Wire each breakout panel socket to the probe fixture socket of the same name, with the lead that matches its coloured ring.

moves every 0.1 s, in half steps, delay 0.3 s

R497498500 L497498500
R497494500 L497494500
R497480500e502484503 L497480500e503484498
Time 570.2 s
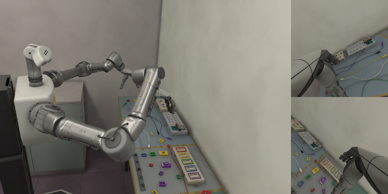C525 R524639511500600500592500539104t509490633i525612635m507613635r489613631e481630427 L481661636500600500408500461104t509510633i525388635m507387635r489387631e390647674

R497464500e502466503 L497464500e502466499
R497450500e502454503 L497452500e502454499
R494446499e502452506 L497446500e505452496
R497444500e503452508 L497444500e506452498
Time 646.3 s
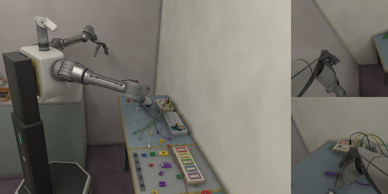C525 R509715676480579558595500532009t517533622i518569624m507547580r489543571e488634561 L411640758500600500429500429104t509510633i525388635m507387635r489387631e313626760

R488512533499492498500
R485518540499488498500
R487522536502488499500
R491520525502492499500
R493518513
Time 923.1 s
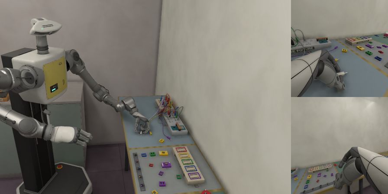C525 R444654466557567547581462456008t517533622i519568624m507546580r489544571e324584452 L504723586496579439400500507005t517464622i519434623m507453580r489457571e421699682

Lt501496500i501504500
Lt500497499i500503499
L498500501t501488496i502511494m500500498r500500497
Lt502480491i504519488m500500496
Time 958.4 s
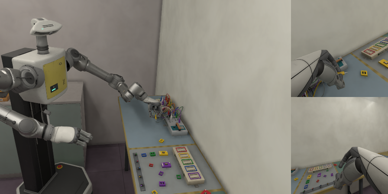C525 R444654466557567547581462456008t517533622i519568624m507546580r489544571e324584452 L528693592518596479402517495000t518460622i519440623m507452568r489453560e454669679

L541484529547518491500t501491497
L540490532547518491500t501491497
L542496533548520490500t501491497
L545502534548520490500t501489495i501511494
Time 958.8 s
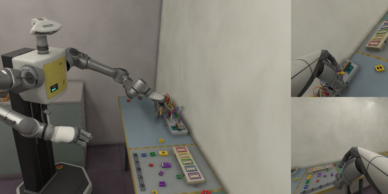C525 R444653466557567547581462456008t517533622i519568624m507546580r489544571e324583452 L537686598524596512404522516000t518460622i520439623m507451567r489453560e462655676

L547510537547518491500t502486494i502513493
L548524538547518491500t502484493i503515491e509486483
L547540540544518491500t502482492i503517490e506494482
L539556533537516491500t502480491i503519489e501512482
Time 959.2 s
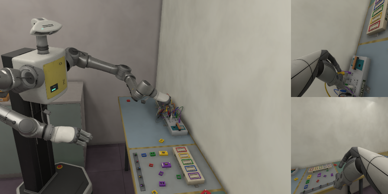C525 R444653466557567547581462456008t517533622i519568624m507546580r489544571e324583452 L548685607535582545410517540000t518460621i519440623m507451567r489453560e466647673

L523570523523510494500t502478490i504520488e495530478
L509568511510506497500t503478490i504521487e493534478
L501550504t502478490
L497532502t503478490
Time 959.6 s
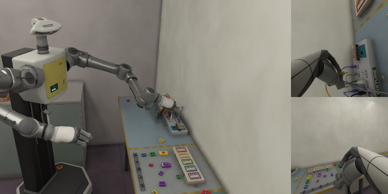C525 R444653466557567547581462456008t517533622i519568624m507546580r489544571e324583452 L558693615545564562415508553000t518460621i520440623m507451567r489453560e467646670

L497522502t502482492i503516491
L498512501500500500500t501488496i502511495m500500499r500500499
Lt501490497i501509496
Lt501491497m500501500
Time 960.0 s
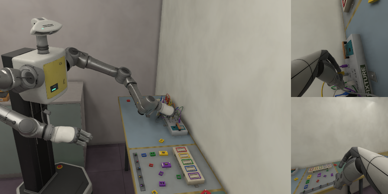C525 R444654466557567547581462456008t517533622i519568624m507546580r489544571e324583452 L559704616547560564417507555000t518460622i519440623m507451567r489453560e465652668

Lt501490496m500500501r500500501
hold
hold
L497504502
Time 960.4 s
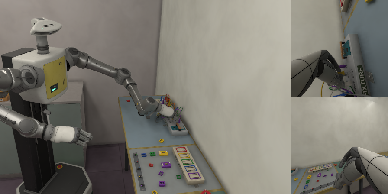C525 R444653466557567547581462456008t517533622i519568624m507546580r489544571e324583452 L560706616547560564417506555000t518460622i519439624m507451567r489453560e465653667

L497510502
L497512502
L497510502
L497508502
L500506503
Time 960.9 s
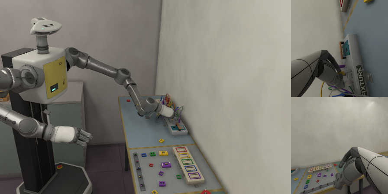C525 R444653466557567547581462456008t517533622i519568624m507546580r489544571e324583452 L559707616547560564417506555000t518460622i519439624m507451567r489453560e464654667

hold
hold
Lt501489496i502511495
Lt502487494i503513493
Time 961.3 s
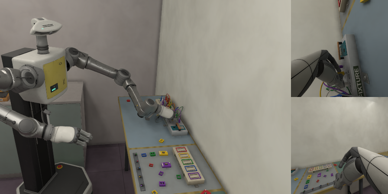C525 R444653466557567547581462456008t517533622i519568624m507546580r489544571e324583452 L559709616547560564417507555000t518460622i519439624m507451567r489453560e464655666

L498500504t501490496i502509495
L498506504499500498500t501490496
L499512506498500497500t501490496i500511495
L501514507496500495500t502487495i502513494
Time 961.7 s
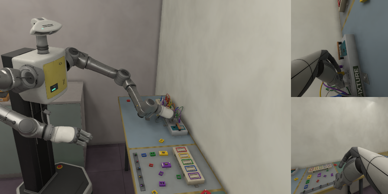C525 R444653466557567547581462456008t517533622i519568624m507546580r489544571e324583452 L559709616547560564417506555000t518460622i520439624m507451567r489453560e464655666

L502514506496500495500t502484494i503515492
L501520504t502482493i503517491
L499522506t502480491i503519489
L501520507t503478490i503521488
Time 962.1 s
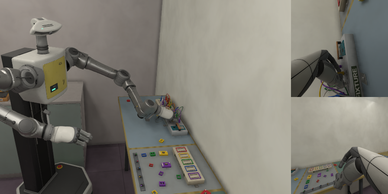C525 R444653466557567547581462456008t517533622i519568624m507546580r489544571e324583452 L559711616549560563417509555000t518460621i519439623m507451567r489453560e463656666

Lt503478490
L502512506t503478490i504520488
Lt503478490
Lt503478490
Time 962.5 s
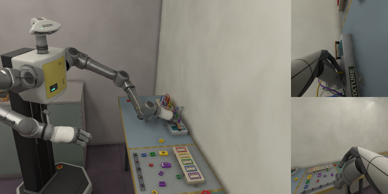C525 R444653466557567548581462456008t517533622i519568624m507546580r489544571e324584451 L560713616549560563417511555000t518460621i520440623m507451567r489453560e463658666

Lt503478491
Lt503478491
L501514504t503478491
L501516504t503477490
Lt503477490
Lt503477491
L498506501502500503500t503478491
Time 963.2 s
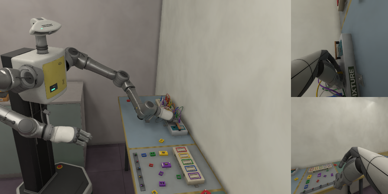C525 R444653466557567547581462456008t517533622i519568624m507546580r489544571e324584451 L560713616549560563417511555000t518460621i519440622m507451567r489453560e463658665

L497498500505500506500t503478491
L496494498t503478490
L496492498501500502500t503477489
Lt503478489
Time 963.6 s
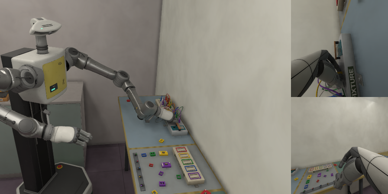C525 R444654466557567547581462456008t517533622i519568624m507546580r489544571e324584451 L560713616548560563417509555000t518460621i519440623m507451567r489453560e463658665

Lt503480491i504518490
Lt503478489i504520488
Lt503478489
Lt502483493i503516492
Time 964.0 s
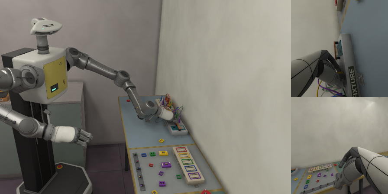C525 R445653466557567547581462456008t517533622i519568624m507546580r489544571e324583452 L559713616547560564417507555000t518460621i519440623m507451567r489453560e463657665

L497498500t501494498i501506498
L497502500t500501500i499500500
L497502502i499499500
L496494501t500500499i499499499e505492496
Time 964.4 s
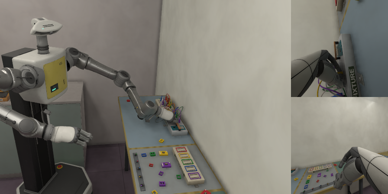C525 R445653466557567547581462456008t517533622i519568624m507546580r489544571e324583452 L560713616548560564417507555000t518460622i520440624m507451567r489453560e463657665

L487468487t500500499e508480501
L475438469t500503500i500498499
L464416457i500497499m500501502r500501502
L460404453i500497500m500501506r500502505
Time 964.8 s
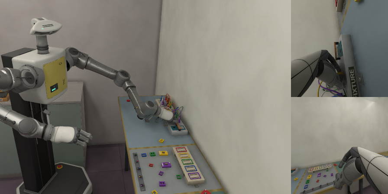C525 R444654466557567547581462456008t517533622i519568624m507546580r489544571e324583452 L559712615548560564417507555001t518462622i519437624m507451567r489453560e463657665

L460394450m500501506r500501506e519456482
L459396448t499502501i499497501m500500507r500501506e518452478
L459408448t499503501i499497501m500500506r500501505
L459424448m500500502r500502504
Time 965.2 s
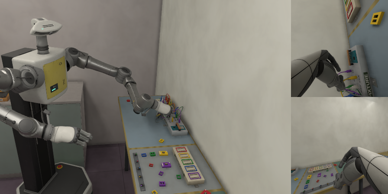C525 R444653466557567548581462456008t517533622i519568624m507546580r489544571e324583452 L550691604548560564417507556005t517465622i519435623m507452573r489455565e467648665

L464440455t500501500i500499500m500500502
L473454466m500500502
L482474481r500500501
Lm500500502
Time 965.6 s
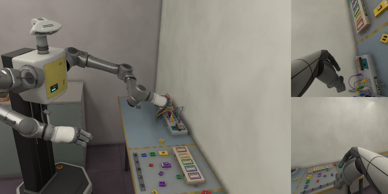C525 R444653466557567548581462456008t517533622i519568624m507546580r489544571e324583452 L543675594548560564417507556009t517467623i518432624m507452577r489457570e469642660

hold
hold
hold
hold
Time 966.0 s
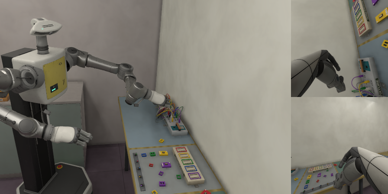C525 R444653466557567547581462456008t517533622i519568624m507546580r489544571e324583452 L540671590548560564417507555009t517467622i518431624m507453580r489457571e470640656

hold
hold
hold
hold
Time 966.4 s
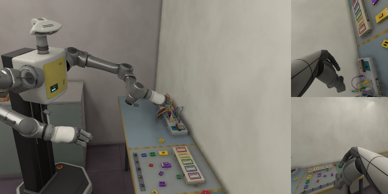C525 R444653466557567547581462456008t517533622i519568624m507546580r489544571e324583452 L540671590548560564417507555009t517467622i518431624m507453580r489457571e470640656

hold
hold
hold
hold
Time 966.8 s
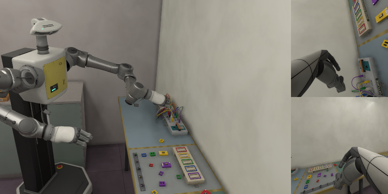C525 R444653466557567547581462456008t517533622i519568624m507546580r489544571e324583452 L540671590548560564417507555009t517467622i518431624m507453580r489457571e470640656

done
